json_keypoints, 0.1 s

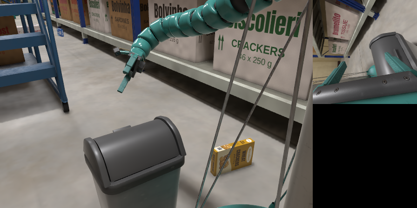R 574 143 642, -55 72 -43, 61 -1 -79, 110. Camera -258 495 955, 78 -46 -42, -52 -85 -4
{"arm": {"points": [639.4, 56.7, 693.7, 533.8, 143.2, 692.9, 613.5, 141.9, 590.2]}}

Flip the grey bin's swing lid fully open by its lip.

{"arm": {"points": [639.3, 56.6, 672.2, 533.7, 143.0, 671.4, 613.5, 141.7, 568.7]}}
